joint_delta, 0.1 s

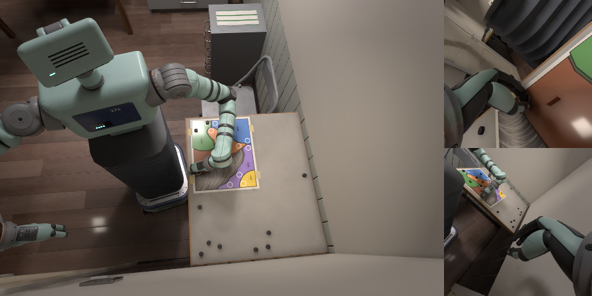R joints 65 77 -34 113 141 -90 6, 402 -198 359, 0 1 -100, 27 96 1, 15, tips 13 25 105, 18 53 105, 3 54 105. L joints -9 45 -9 122 109 -100 -39, 245 247 18, 0 -2 -100, 10 99 -2, 22, tips 13 -21 105, 20 -55 105, 6 -56 106. Torso joints 328. Base. Camera 572 207 1137, -33 15 -93, 30 95 4

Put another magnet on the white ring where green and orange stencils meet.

R500500500500500500500499t500501500m500500500 L500500500500500500500502t500500500i500498500m500498500 B500500500
